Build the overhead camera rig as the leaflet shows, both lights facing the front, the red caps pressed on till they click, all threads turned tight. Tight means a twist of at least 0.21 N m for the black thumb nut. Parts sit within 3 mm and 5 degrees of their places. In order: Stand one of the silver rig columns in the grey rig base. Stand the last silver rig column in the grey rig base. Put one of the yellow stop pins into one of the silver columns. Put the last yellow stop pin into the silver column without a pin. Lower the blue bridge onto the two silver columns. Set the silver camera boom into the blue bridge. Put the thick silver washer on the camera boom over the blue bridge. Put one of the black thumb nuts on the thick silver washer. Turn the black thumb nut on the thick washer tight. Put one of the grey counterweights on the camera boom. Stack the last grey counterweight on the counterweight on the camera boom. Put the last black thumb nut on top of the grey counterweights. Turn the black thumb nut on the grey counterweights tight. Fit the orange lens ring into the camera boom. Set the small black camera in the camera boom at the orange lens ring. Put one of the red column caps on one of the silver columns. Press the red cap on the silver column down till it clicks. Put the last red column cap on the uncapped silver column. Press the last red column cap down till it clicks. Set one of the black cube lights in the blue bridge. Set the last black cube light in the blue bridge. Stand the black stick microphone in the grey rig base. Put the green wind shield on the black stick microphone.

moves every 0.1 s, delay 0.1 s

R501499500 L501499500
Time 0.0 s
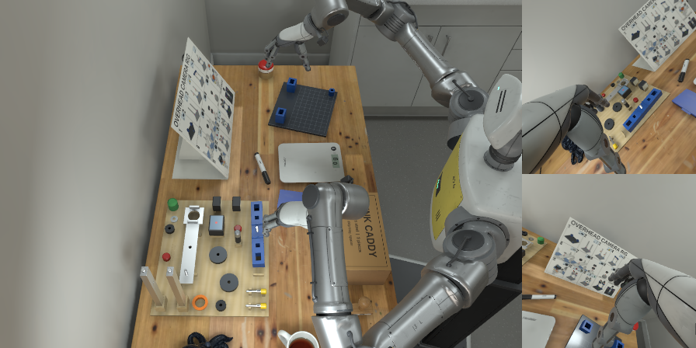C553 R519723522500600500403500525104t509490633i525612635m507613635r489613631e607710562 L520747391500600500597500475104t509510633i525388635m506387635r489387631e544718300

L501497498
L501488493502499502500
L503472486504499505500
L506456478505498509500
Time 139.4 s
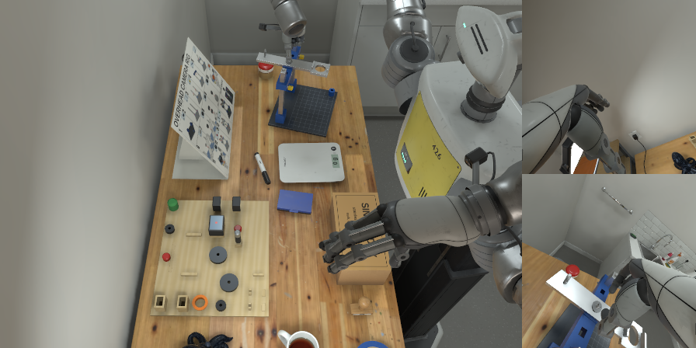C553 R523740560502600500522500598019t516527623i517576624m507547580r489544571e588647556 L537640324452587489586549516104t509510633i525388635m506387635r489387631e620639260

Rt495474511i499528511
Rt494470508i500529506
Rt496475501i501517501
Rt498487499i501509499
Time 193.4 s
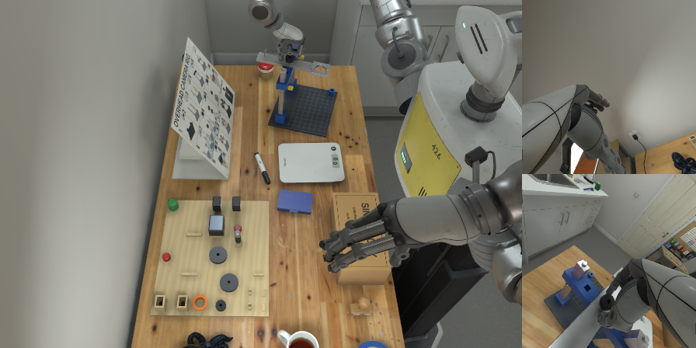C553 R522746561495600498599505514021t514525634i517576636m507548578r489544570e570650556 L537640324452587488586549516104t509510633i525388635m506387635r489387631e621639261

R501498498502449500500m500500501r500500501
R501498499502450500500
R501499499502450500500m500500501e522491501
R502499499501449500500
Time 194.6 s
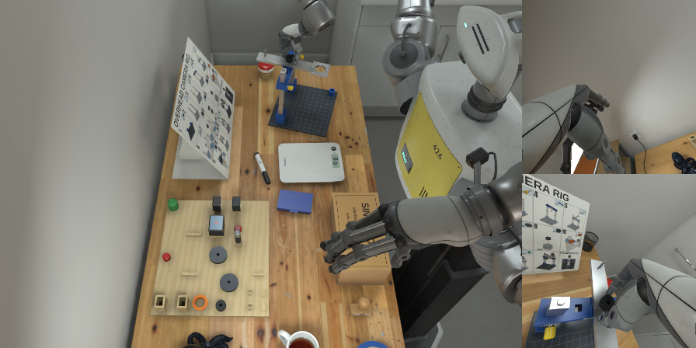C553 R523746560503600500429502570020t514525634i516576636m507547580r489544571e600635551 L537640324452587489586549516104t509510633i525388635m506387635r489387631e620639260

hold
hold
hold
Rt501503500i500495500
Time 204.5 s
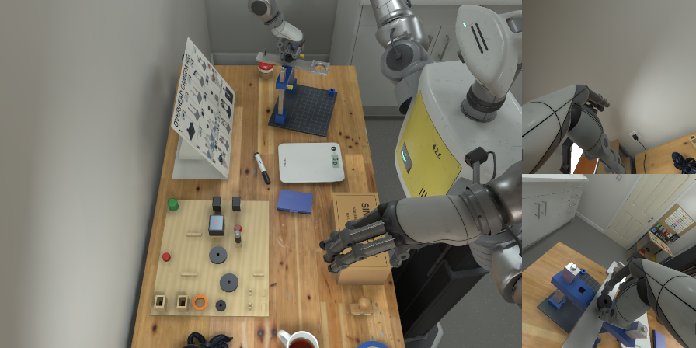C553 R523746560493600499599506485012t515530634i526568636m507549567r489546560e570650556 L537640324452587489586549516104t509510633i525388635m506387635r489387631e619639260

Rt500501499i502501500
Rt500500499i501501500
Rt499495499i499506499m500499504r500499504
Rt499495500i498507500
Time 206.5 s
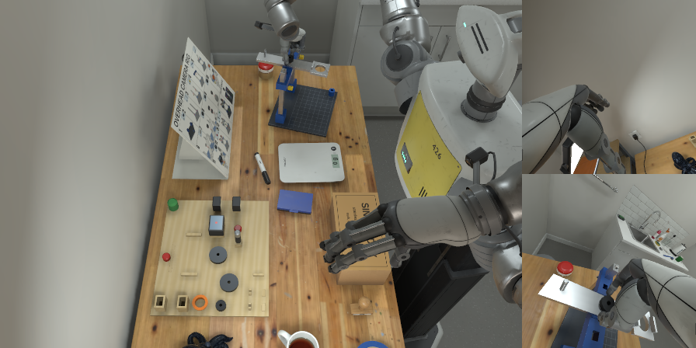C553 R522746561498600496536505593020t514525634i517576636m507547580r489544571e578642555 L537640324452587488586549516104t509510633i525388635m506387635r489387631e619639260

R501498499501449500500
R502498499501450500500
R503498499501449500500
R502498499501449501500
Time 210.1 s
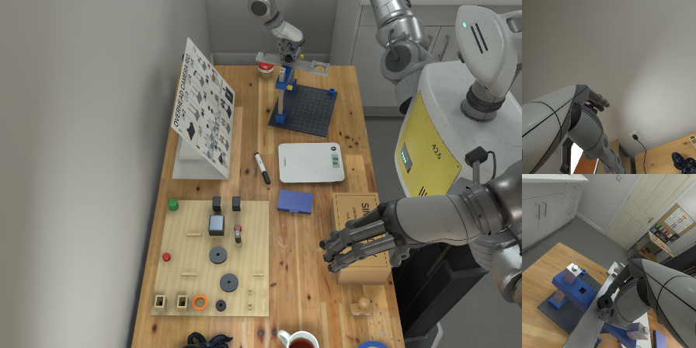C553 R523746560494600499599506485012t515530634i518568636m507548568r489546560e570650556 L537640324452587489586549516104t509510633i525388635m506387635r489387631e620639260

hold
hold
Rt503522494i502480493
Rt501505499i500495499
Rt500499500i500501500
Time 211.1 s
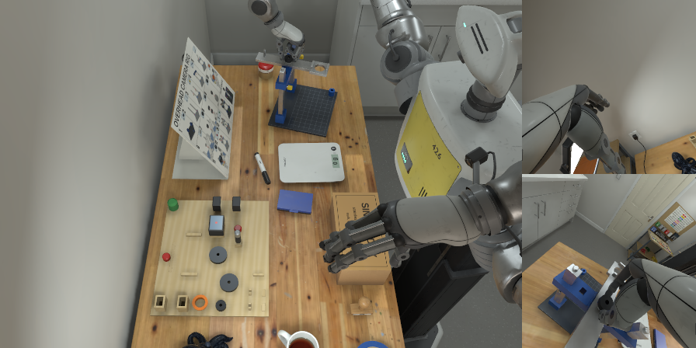C553 R523746560493600499599507484016t515528634i518571636m507548568r489546560e570650556 L537640324452587489586549516104t509510633i525388635m506387635r489387631e620639260

Rt499496500i499506499m500499506r500497507
R502499499t500499500i499503500m500500507r500498508
R502499499500493500500t500501500m500500507r500499506
R502499499501475500500i499499500m500500506r500500504
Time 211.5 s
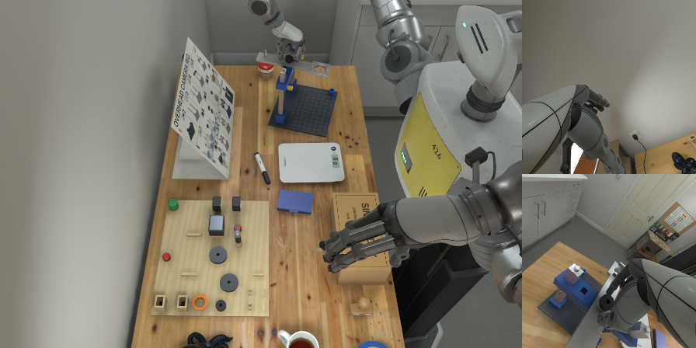C553 R523746560493600499599507485022t514524634i517577635m507548574r489544568e570650556 L537640324452587489586549516104t509510633i525388635m506387635r489387631e620639260

R501499499501458500500t500501500
R501499499502450500500
R501498499502449500500m500500501r500500501
R501498499502450500500
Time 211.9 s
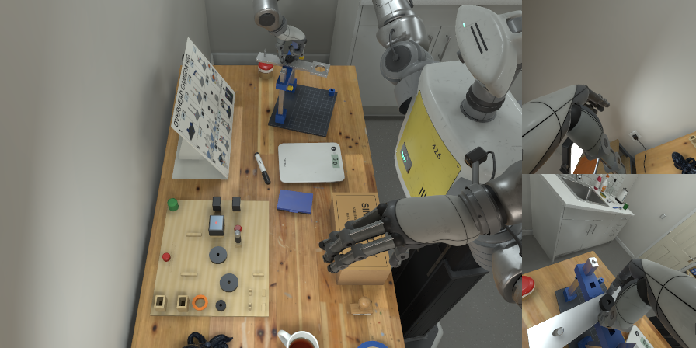C553 R523746560494600497589507544020t514525634i516576635m507547579r489544571e572648555 L537640324452587488586549516104t509510633i525388635m506387635r489387631e620639260

R501499499502449499500
R501498499502449500500e521487498
R501498499502449500500
R501498499502449500500
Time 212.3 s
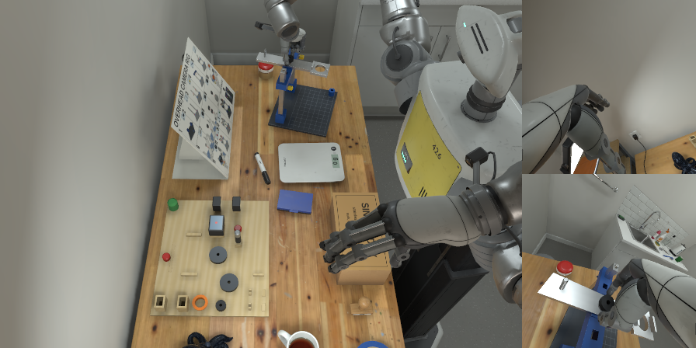C553 R523746560498600496536505593020t514525634i516576635m507547580r489544571e578642555 L537640324452587489586549516104t509510633i525388635m506387635r489387631e619639260

R502499500502450500500
R502499499501450500500
R502499499501449500500e528482491
R501498499501449501500
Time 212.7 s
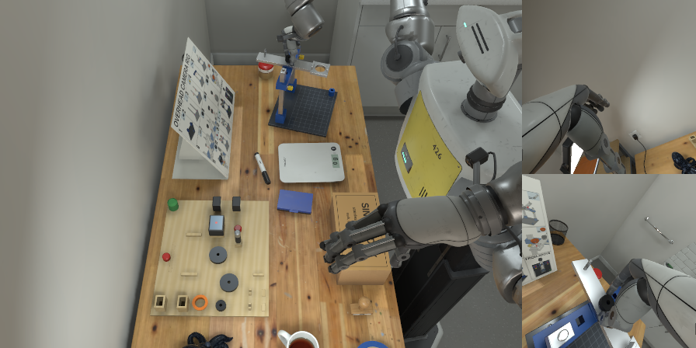C553 R523747560502600498463503593020t514525634i516576635m507547580r489544571e589634552 L537640324452587489586549516104t509510633i525388635m506387635r489387631e619639260

R501498499501455501500
R502498500500474501500
hold
hold
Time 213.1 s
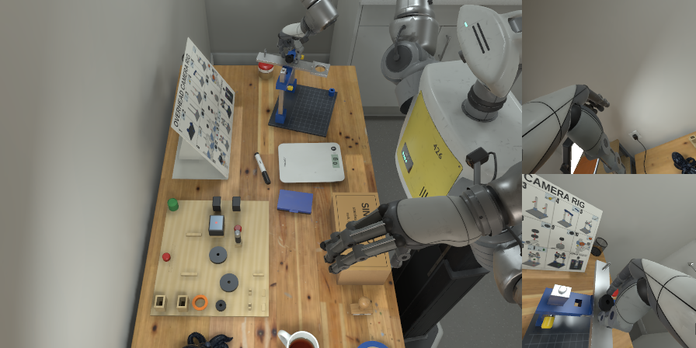C553 R523746560502600500422502563020t514525634i516576635m507547580r489544571e596628549 L537640324452587489586549516104t509510633i525388635m506387635r489387631e619639260

hold
Rt500502500i500498500
Rt501505500i500496500
Ri500496500
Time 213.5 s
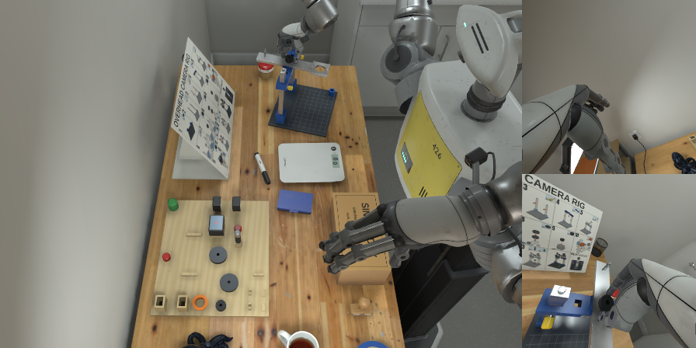C553 R522746560502600499422502563019t515526634i516575635m507547580r489544571e596628548 L537640324452587489586549516104t509510633i525388635m506387635r489387631e619639260

Rt501504500i500496500
Rt500501500i500501500
Rt500508498i501492498m499500500r500500499
Rt502518495i503482495m500500497r500500497
Rt501517495
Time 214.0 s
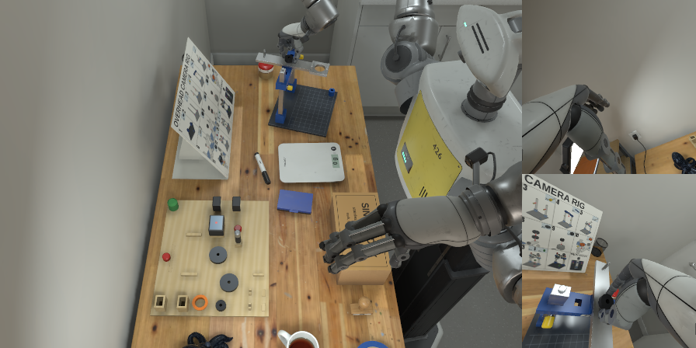C553 R522746560502600499422502563013t515530634i517572635m507547580r489544571e596628548 L537640324452587489586549516104t509510633i525388635m506387635r489387631e619639260

R501499499500506500500t501517495i502483495m500500496r500500497
R501499499500525500500t501518495i502483495m500500497r500500497
R501499499499542500500t501519494i502482494m500500497r500500497
R501499500499549500500t502522493i503479493m500500497r500500497
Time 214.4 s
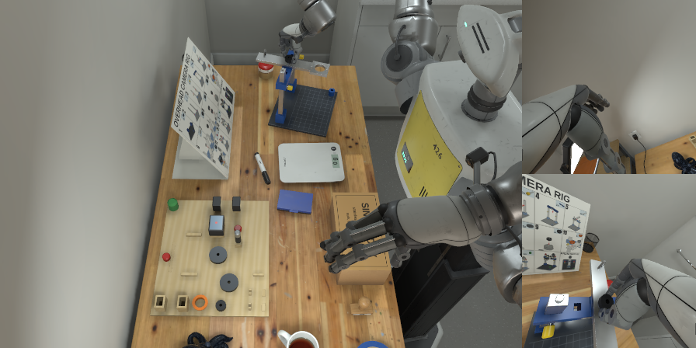C553 R523746560501600498439502579012t515531634i517570635m507547575r489544567e595630549 L537640324452587489586549516104t509510633i525388635m506387635r489387631e619639260

R501500500499551500500t502526491i503477491m500500497r500501497
R501499499499551500500t503528490i504474490m500500497r500501497
R501499499499551500500t503530489i505473489m500500497r500501497
R502499500499551499500t503530489m500500497
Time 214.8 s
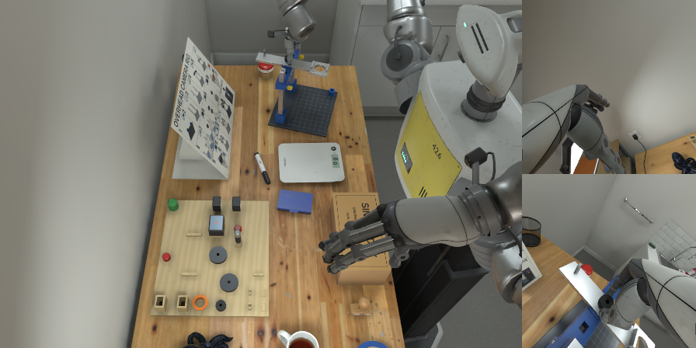C553 R523746560498600496509504600011t515531634i516569635m507547571r489545563e586637553 L537640324452587489586549516104t509510633i525388635m506387635r489387631e619639260

R502499499499551499500t503530489m500501497r500501498
R502499499499551499500t503530489
R501499500499551500500t504529489i499473489r500501499
R501499500498552500500t504529489r500501499
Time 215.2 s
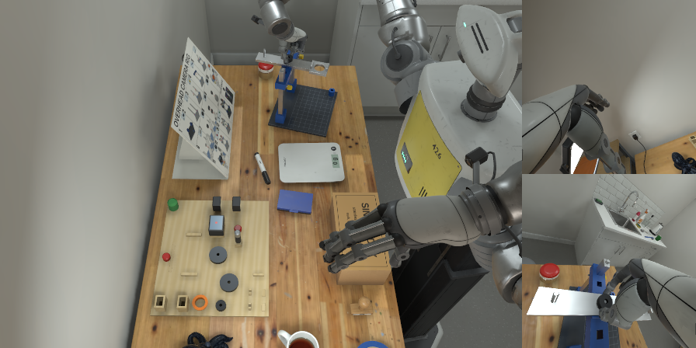C553 R523746560496600497574505567011t515532634i523569635m507548568r489546561e575644555 L537640324452587489586549516104t509510633i525388635m506387635r489387631e619639260

R501499500498551500500t504530489
R501499500499551500500t505530488
R501499501499545501500
R501499501499527501500
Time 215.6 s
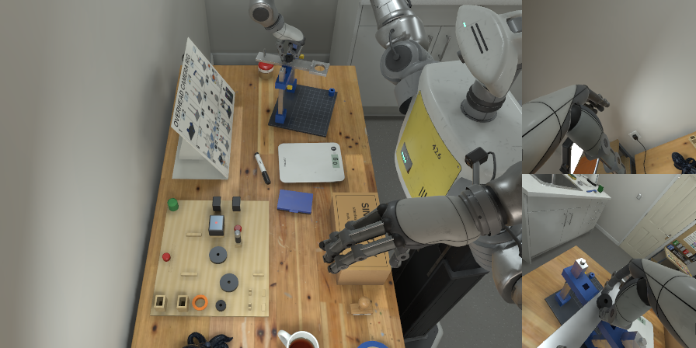C553 R522746560494600499600506500010t516532634i527568635m507548568r489546560e570649556 L537640324452587489586549516104t509510633i525388635m506387635r489387631e619639260

R502499501t507529489i495473488
Rt507529489
Rt508529489
Rt508530488i504475490
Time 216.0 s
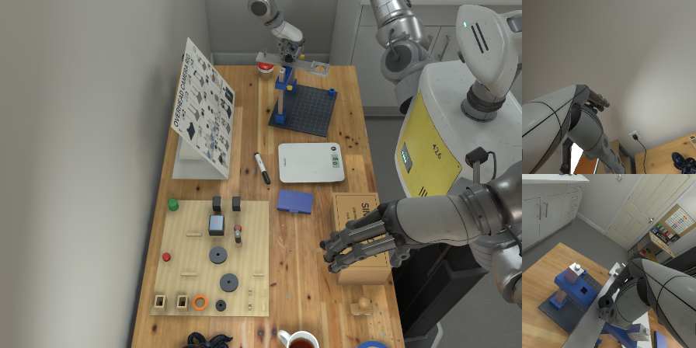C553 R523746560494600500599506486011t515531634i516569635m507548568r489546560e570650556 L537640324452587489586549516104t509510633i525388635m506387635r489387631e619639260

Rt506521494i503484495
Rt501505499i500496499
Rt500499500i500501500
hold
Rt500499500
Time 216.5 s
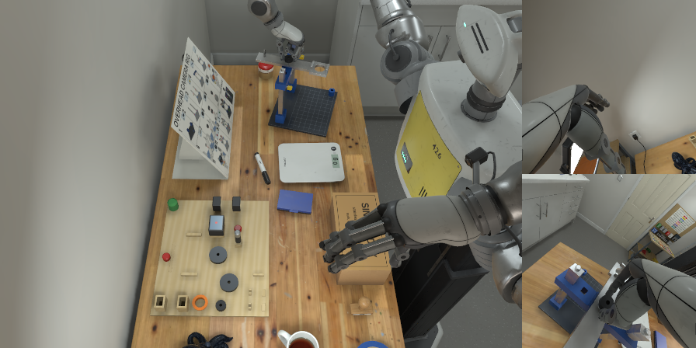C553 R523746560494600500599506485014t515529634i517571635m507548568r489546560e570650556 L537640324452587489586549516104t509510633i525388635m506387635r489387631e619639260

R501499499500501500500i500500499
Rt500497500i500503500
Rt499495499i499506500m500499504r500498504
Rt499496500i499507501m500498507r500499506
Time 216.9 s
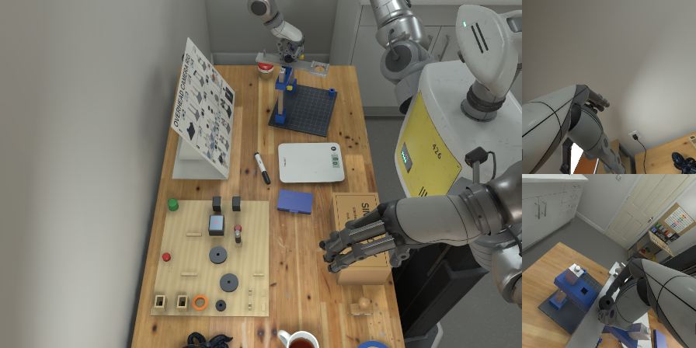C553 R522746560494600499599506485017t515527634i517573635m507548568r489546560e570650556 L537640324452587489586549516104t509510633i525388635m506387635r489387631e619639260

Rt500499500i500504501m500499509r500499507
R502499499500495500500i500500501m500500507r500499506
R502499499501478500500m499501505r500499505
R502498499501462500500i500498500r500499504
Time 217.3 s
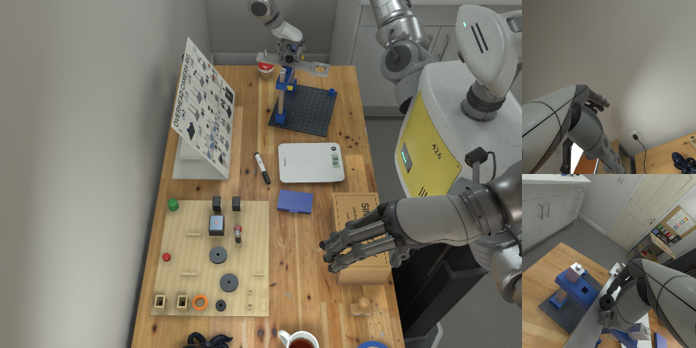C553 R523746560494600499599506491021t514525634i516578636m507547578r489544568e570650556 L537640324452587489586549516104t509510633i525388635m506387635r489387631e619639260

R501498499501456500500
R501498499501455500500m500500501
R501498499502455500500
R501498500502460500500
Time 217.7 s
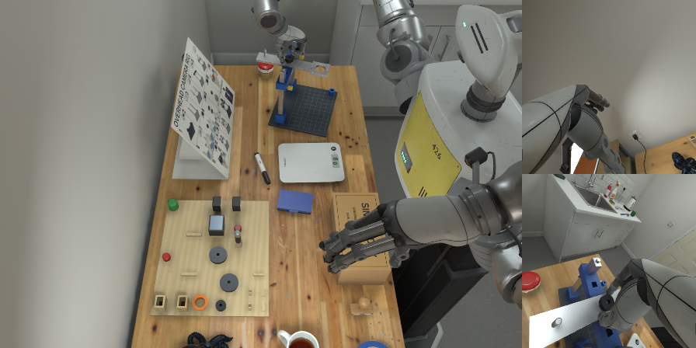C553 R523746560495600496585506552021t514525634i516577636m506547579r489544571e572647555 L537640324452587488586549516104t509510633i525388635m506387635r489387631e619639260

R501499499501477500500
hold
hold
hold
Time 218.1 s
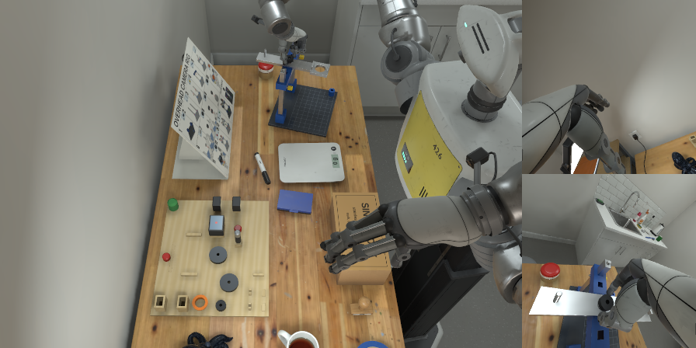C553 R523746560496600496567505574021t514525634i516577636m507547580r489544571e575644555 L537640324452587489586549516104t509510633i525388635m506387635r489387631e619639260

R501499500
Rt500502500i500496500
Rt501505500i500494500
Ri500493500
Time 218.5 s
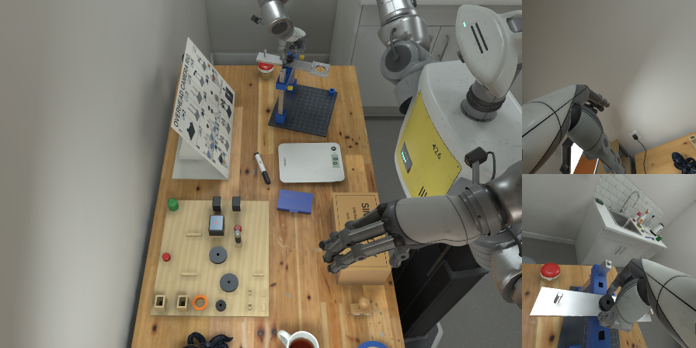C553 R523746560496600496567505574019t515526634i516575636m507547580r489544571e575644555 L537640324452587489586549516104t509510633i525388635m506387635r489387631e619639260

Rt501504500i500493500
Rt501504500i501493499
Rt500507498i501491497
Rt502519494i503480493m500500497r500500497
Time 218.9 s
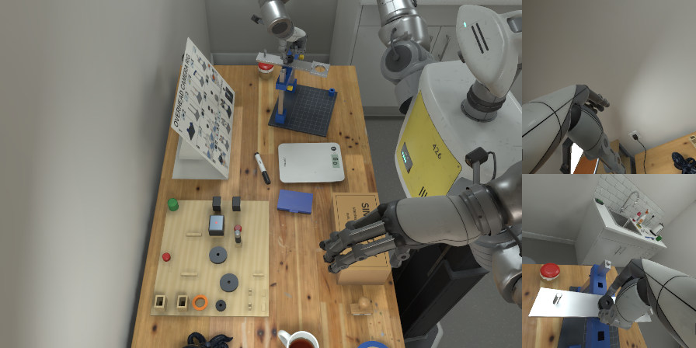C553 R523746560496600496567505574013t515529634i517570636m507547580r489544571e575644555 L537640324452587489586549516104t509510633i525388635m506387635r489387631e619639260

Rt503530489i505471488
R501498499500502500500t503531489i505471488m500500496r500500497
R501498499500508500500t503531488i506470487m500500497r500500497
R501499499500511500500t503531488m500500497r500500497
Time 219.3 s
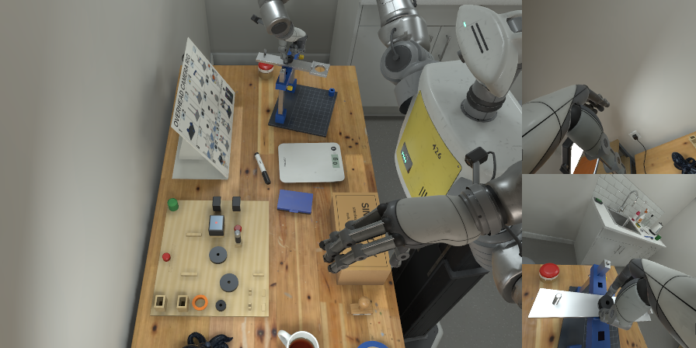C553 R523746560496600497569505572011t515531634i517568635m507547576r489544568e575644555 L537640324452587489586549516104t509510633i525388635m506387635r489387631e619639260

R502499499500508500500t503531488m500500497r500500497
Rt503530488m500500497r500501497
Rt503531488m500500497r500501497
R501498499t503531488m500500497r500501497
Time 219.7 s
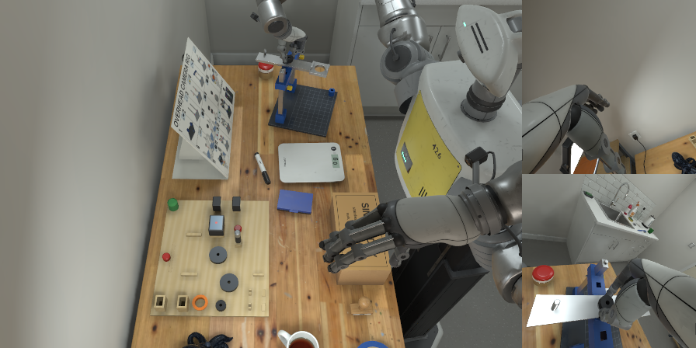C553 R523746560496600497575505566011t515531634i516568635m507547573r489544564e574645555 L537640324452587489586549516104t509510633i525388635m506387635r489387631e619639260

R501498499500503500500t503531489m500500497r500501497
R501499499500509500500t503531488m500500497
R501499499500512500500t503531488m500501498r500501499
R501498499500509500500t503531488m500501498
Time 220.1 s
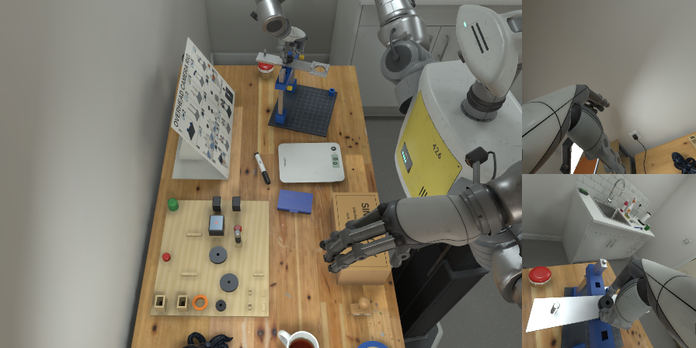C553 R523746560496600497580505560011t515530634i516568635m507548569r489546561e573646555 L537640324452587489586549516104t509510633i525388635m506387635r489387631e619639260

Rt503531489i505471488
Rt503531489
Rt503531489
Rt503531488
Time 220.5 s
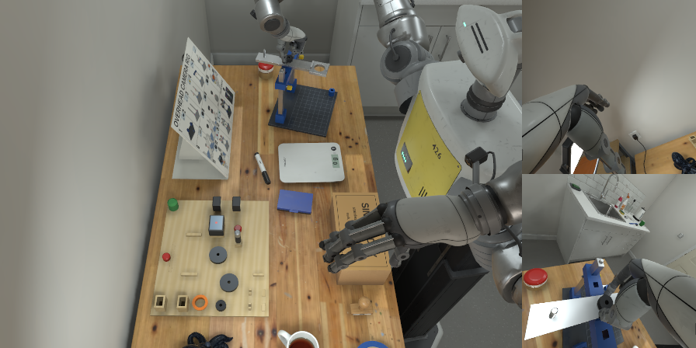C553 R523746560496600498582505557012t515530634i521568636m507549567r489546561e573646555 L537640324452587489586549516104t509510633i525388635m506387635r489387631e619639260

Rt503531488
R501499500500505500500t504531488
R501499500500512500500t504531488
R501499499500511501500t504531488i500471487
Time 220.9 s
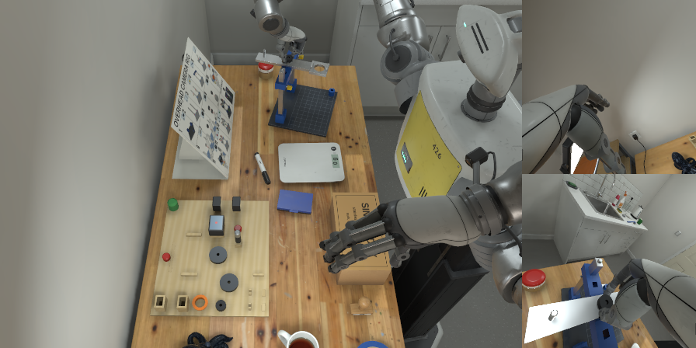C553 R523746560496600498585505552011t515531634i522568636m507549567r489546561e572647555 L537640324452587489586549516104t509510633i525388635m506387635r489387631e619639260

Rt505531488
hold
R502498500499501500500
hold
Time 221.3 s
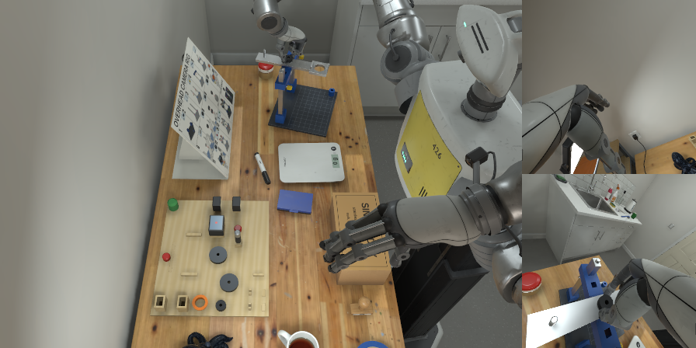C553 R523746560495600498588505547012t515530634i521568636m507549567r489546561e572647555 L537640324452587489586549516104t509510633i525388635m506387635r489387631e619639260

R501499500
hold
R501499499500506500500
R501499499500513500500
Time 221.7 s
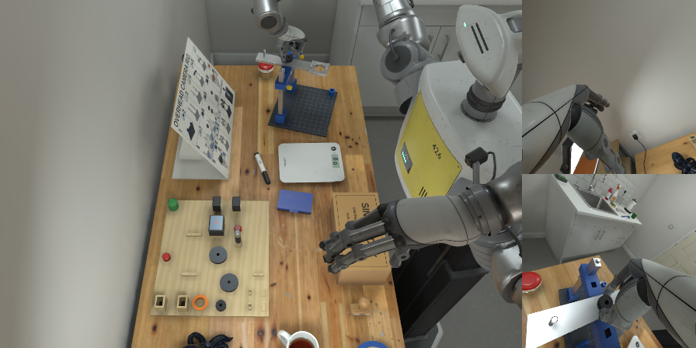C553 R523746560495600498589505546012t515530634i521568635m507549567r489546561e572647555 L537640324452587489586549516104t509510633i525388635m506387635r489387631e619639260

R501499499500512500500
Rt508532488
Rt508532488
Rt508532488
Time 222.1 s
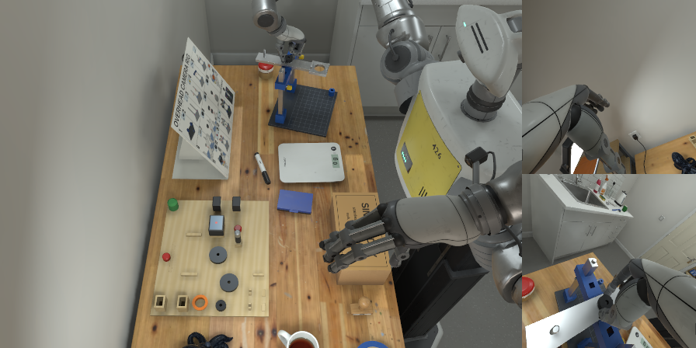C553 R522746560495600498593505536012t515530634i521568636m507549567r489546561e571648555 L537640324452587489586549516104t509510633i525388635m506387635r489387631e619639260

Rt508528490i501472488
Rt503513497i499488496
Rt500500499i501500500
Rt500501500i503501500
Rt500500499i501501500
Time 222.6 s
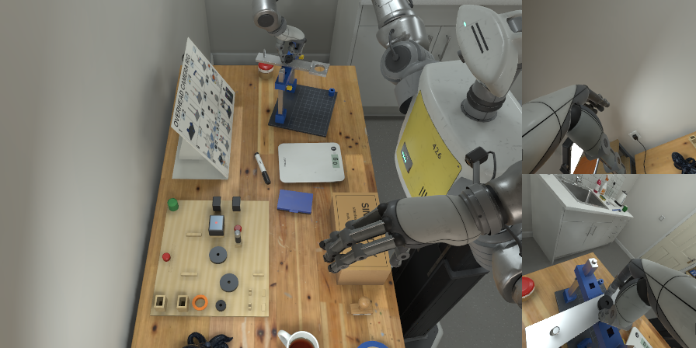C553 R523746560495600498593505536014t515529634i519568635m507549567r489546561e571648555 L537640324452587489586549516104t509510633i525388635m506387635r489387631e619639260

Ri500501500
R502499500t500499500i501501500
R502499500500501500500t499495500i500505500m500499502r500499502
Rt499493500i499508500m500499506r500498505
